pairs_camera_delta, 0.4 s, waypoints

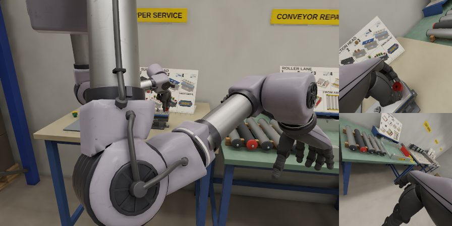R 292 130 489, -2 94 34, 87 -15 48, 96, tips 15 -12 123, 26 105 124, 5 106 125, -16 106 122, -40 102 103. L -19 -26 1086, -2 94 33, -30 31 -90, 19, tips 14 -29 124, 22 -64 125, 5 -62 125, -12 -43 56, -28 -40 51. Base. Camera 444, 2 -94 -33

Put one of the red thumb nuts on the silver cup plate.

R: position x=+0 y=+0 z=+0 rotation rx=+0.0 ry=+0.0 rz=-0.1 thumb thumb_x=+0 thumb_y=+0 thumb_z=+0 index index_x=+0 index_y=+0 index_z=+0 middle middle_x=+0 middle_y=+0 middle_z=+0 ring ring_x=+0 ring_y=+0 ring_z=+0 little little_x=+0 little_y=+0 little_z=+0 | L: position x=+0 y=+1 z=-1 rotation rx=-1.3 ry=+50.8 rz=+17.5 grip=-15 thumb thumb_x=+2 thumb_y=-20 thumb_z=-6 index index_x=-1 index_y=+11 index_z=-3 middle middle_x=+0 middle_y=+7 middle_z=-3 ring ring_x=+0 ring_y=+0 ring_z=+0 little little_x=+0 little_y=+0 little_z=+0 | base forward=+0 left=+0 turn_left=+0.0
